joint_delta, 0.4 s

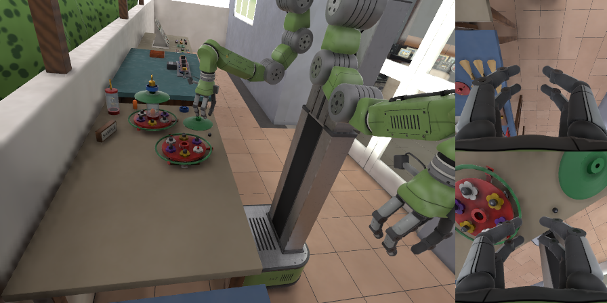R joints -15 -24 48 86 126 140 -94, 405 -110 150, 1 1 -100, -58 -82 -1, 27, tips 18 -21 146, 18 22 147, -18 21 146, -18 -21 146. L joints 83 1 63 53 70 -160 -15, 133 654 269, 0 0 -100, -100 3 0, 36, tips 18 26 146, 18 -26 146, -18 -26 146, -18 26 146. Torso joints 839. Base. Camera 544 878 611, -22 -81 -54, -97 18 13

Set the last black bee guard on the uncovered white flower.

R557439393576601347572501t500500500i500500500m500500500r500500500 L499501498501499501500501t500500500i500500500m500500500r500500500 B500500500
